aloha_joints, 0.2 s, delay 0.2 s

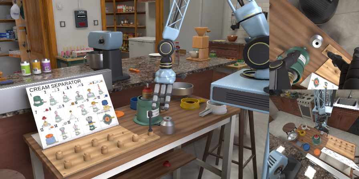R joints -7 25 14 139 -15 17 -81, 454 147 144, 0 3 -100, -42 91 3, 91, tips 0 -58 176, 30 125 157, 0 56 178, -30 122 160. Torso joints 563. Base. Camera -263 1158 573, 65 -71 -28, -74 -67 -3
[-0.124, 0.436, 0.239, 2.424, -0.256, 0.297, -1.420, 0.60, 0.000, -0.058, 0.176, 0.030, 0.125, 0.157, 0.000, 0.056, 0.178, -0.030, 0.122, 0.160, 0.563, 0.000, 0.000, 0.000]

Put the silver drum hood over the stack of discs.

[-0.235, 0.530, 0.149, 2.458, -0.306, 0.161, -1.341, 0.60, 0.000, -0.058, 0.176, 0.030, 0.125, 0.157, 0.000, 0.057, 0.178, -0.030, 0.126, 0.155, 0.563, 0.000, 0.000, 0.000]
